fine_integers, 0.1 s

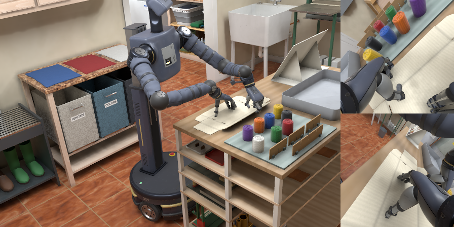R 457 -2 14, 3 3 -100, 28 96 3, 96, tips 15 -13 123, 21 105 124, 4 107 125, -13 106 122, -28 105 102. L 609 54 20, -12 6 -99, -91 40 13, 28, tips 17 -19 106, 16 -78 109, 6 -44 75, -10 -40 67, -22 -39 60. Base. Camera 1313 -1674 973, -53 72 -45, 83 55 -9
45719,-180,1420,4463,30865,483,9600,1475,-1256,12286,2089,10489,12450,440,10714,12479,-1264,10637,12181,-2813,10457,10210,60904,5397,2012,16706,-25720,-1734,2766,1671,-1870,10632,1595,-7846,10882,628,-4426,7452,-997,-4022,6658,-2161,-3943,5982,0,0,0

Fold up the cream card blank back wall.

45569,-892,-1124,4578,31068,105,8867,1713,-139,12588,2088,10517,12420,387,9400,12746,-1262,10622,12185,-2832,10481,10175,60036,6633,3403,16662,-25617,-1874,2522,1662,-1864,10631,1595,-7346,10682,628,-4326,7352,-1035,-4031,6652,-2131,-3931,6004,-11,0,5
